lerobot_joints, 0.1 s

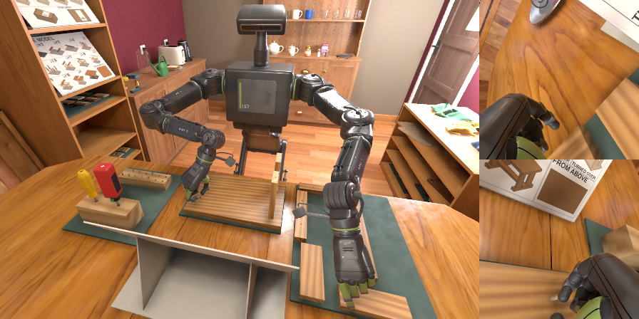R joints 78 30 -89 104 49 -98 101, 489 -128 821, -14 -2 -99, 86 -50 -11, 5, tips 17 32 106, 18 62 108, 7 44 74, -10 41 66, -22 39 60. L joints 86 30 -101 47 62 -50 25, 711 346 836, 0 34 -94, -100 1 1, 46, tips 15 -5 124, 15 -88 126, 6 -43 74, -10 -40 66, -21 -39 59. Torso joints 349. Base. Camera 1055 164 1397, -81 -20 -56, -24 97 0
{"right_j1.pos": 77.7, "right_j2.pos": 30.3, "right_j3.pos": -89.4, "right_j4.pos": 104.1, "right_j5.pos": 49.3, "right_j6.pos": -98.5, "right_j7.pos": 100.9, "right_grip.pos": 6, "right_thumb_x.pos": 17.3, "right_thumb_y.pos": 32.2, "right_thumb_z.pos": 106.4, "right_index_x.pos": 17.9, "right_index_y.pos": 61.5, "right_index_z.pos": 107.8, "right_middle_x.pos": 6.6, "right_middle_y.pos": 43.8, "right_middle_z.pos": 74.2, "right_ring_x.pos": -10.1, "right_ring_y.pos": 40.5, "right_ring_z.pos": 66.1, "right_little_x.pos": -21.7, "right_little_y.pos": 38.8, "right_little_z.pos": 59.5, "left_j1.pos": 86.0, "left_j2.pos": 29.8, "left_j3.pos": -100.6, "left_j4.pos": 47.1, "left_j5.pos": 62.1, "left_j6.pos": -50.3, "left_j7.pos": 25.1, "left_grip.pos": 48, "left_thumb_x.pos": 14.9, "left_thumb_y.pos": -4.8, "left_thumb_z.pos": 124.4, "left_index_x.pos": 14.7, "left_index_y.pos": -88.3, "left_index_z.pos": 125.6, "left_middle_x.pos": 6.2, "left_middle_y.pos": -43.2, "left_middle_z.pos": 73.9, "left_ring_x.pos": -9.9, "left_ring_y.pos": -40.1, "left_ring_z.pos": 66.2, "left_little_x.pos": -21.4, "left_little_y.pos": -39.1, "left_little_z.pos": 59.4, "t1.pos": 348.8, "forward.pos": 0.0, "left.pos": 0.0, "turn_left.pos": 0.0}

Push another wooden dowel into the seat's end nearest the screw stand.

{"right_j1.pos": 79.5, "right_j2.pos": 32.5, "right_j3.pos": -87.6, "right_j4.pos": 107.0, "right_j5.pos": 51.7, "right_j6.pos": -100.6, "right_j7.pos": 99.1, "right_grip.pos": 6, "right_thumb_x.pos": 17.2, "right_thumb_y.pos": 32.1, "right_thumb_z.pos": 106.4, "right_index_x.pos": 17.3, "right_index_y.pos": 63.1, "right_index_z.pos": 111.0, "right_middle_x.pos": 6.5, "right_middle_y.pos": 43.9, "right_middle_z.pos": 74.4, "right_ring_x.pos": -10.1, "right_ring_y.pos": 40.6, "right_ring_z.pos": 66.2, "right_little_x.pos": -21.4, "right_little_y.pos": 38.8, "right_little_z.pos": 59.5, "left_j1.pos": 83.5, "left_j2.pos": 29.0, "left_j3.pos": -100.5, "left_j4.pos": 45.4, "left_j5.pos": 60.9, "left_j6.pos": -48.1, "left_j7.pos": 25.9, "left_grip.pos": 47, "left_thumb_x.pos": 14.8, "left_thumb_y.pos": -4.9, "left_thumb_z.pos": 124.4, "left_index_x.pos": 15.4, "left_index_y.pos": -87.4, "left_index_z.pos": 125.2, "left_middle_x.pos": 6.2, "left_middle_y.pos": -43.3, "left_middle_z.pos": 73.6, "left_ring_x.pos": -9.9, "left_ring_y.pos": -40.1, "left_ring_z.pos": 66.2, "left_little_x.pos": -20.8, "left_little_y.pos": -39.2, "left_little_z.pos": 58.8, "t1.pos": 348.7, "forward.pos": -0.2, "left.pos": 0.0, "turn_left.pos": 0.0}
